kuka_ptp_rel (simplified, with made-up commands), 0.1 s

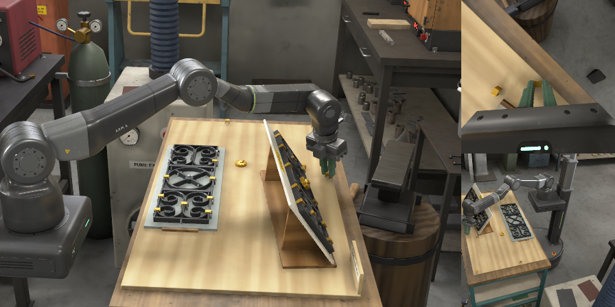R joints -26 80 16 6 70 156, 816 330 35, 17 20 -97, 76 -65 0, 15. Torso joints 501. Base. Camera 577 -1251 858, -3 90 -44, 100 4 3

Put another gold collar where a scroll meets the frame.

PTP_REL {A1 -0.03, A2 -0.22, A3 -0.15, A4 -0.03, A5 0.36, A6 0.08}
GRIP(6.8)
